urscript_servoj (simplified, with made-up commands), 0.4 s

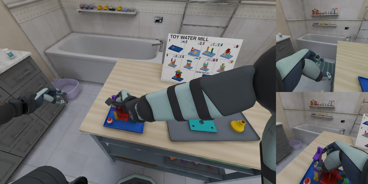R joints 145 -10 55 117 21 25 52, 409 183 139, -1 70 -71, 100 2 1, 16, tips 14 20 104, 14 59 105, 5 37 53, -9 36 47. L joints 129 120 87 134 69 3 -18, 379 407 151, 47 -57 -67, -77 -64 1, 26, tips 13 -12 105, 13 -66 105, 5 -36 62, -9 -34 55. Torso joints 667. Base. Head 12 48. Camera 129 19 549, 65 14 -74, 21 -98 0
right: servoj([2.5227, -0.1774, 0.9590, 2.0418, 0.3722, 0.4316, 0.9079])
right: rq_move(205)
right: set_thumb([0.014, 0.020, 0.104])
right: set_index([0.014, 0.059, 0.105])
right: set_middle([0.005, 0.037, 0.053])
right: set_ring([-0.009, 0.036, 0.047])
left: servoj([2.2551, 2.0935, 1.5125, 2.3374, 1.2117, 0.0462, -0.3212])
left: rq_move(172)
left: set_thumb([0.013, -0.012, 0.105])
left: set_index([0.013, -0.066, 0.105])
left: set_middle([0.005, -0.036, 0.062])
left: set_ring([-0.009, -0.034, 0.055])
set_torso([0.667])
set_base([0.000, 0.000, 0.0000])
set_head([0.2068, 0.8377])

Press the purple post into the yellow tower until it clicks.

right: servoj([2.5346, -0.1265, 0.9409, 2.0923, 0.3525, 0.4437, 0.8810])
right: rq_move(195)
right: set_thumb([0.013, 0.017, 0.104])
right: set_index([0.014, 0.061, 0.105])
right: set_middle([0.005, 0.036, 0.060])
right: set_ring([-0.009, 0.035, 0.053])
left: servoj([2.2552, 2.0928, 1.5132, 2.3389, 1.2124, 0.0467, -0.3194])
left: rq_move(173)
left: set_index([0.012, -0.065, 0.105])
left: set_middle([0.005, -0.037, 0.062])
left: set_ring([-0.009, -0.034, 0.056])
set_base([0.000, 0.000, 0.0001])
